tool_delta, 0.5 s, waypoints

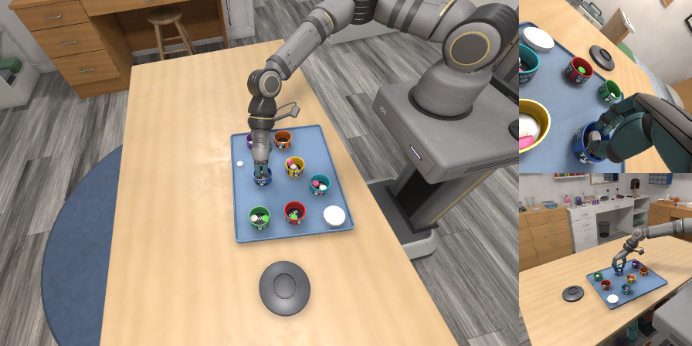R -22 554 412, 1 100 0, -22 0 -97, 16, tips 12 25 104, 20 53 106, 6 54 105. Base. Camera 606, -5 81 59, 100 6 0

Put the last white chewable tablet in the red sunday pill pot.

R419463497500499478516t500492500i500509500m500508500 B500500500
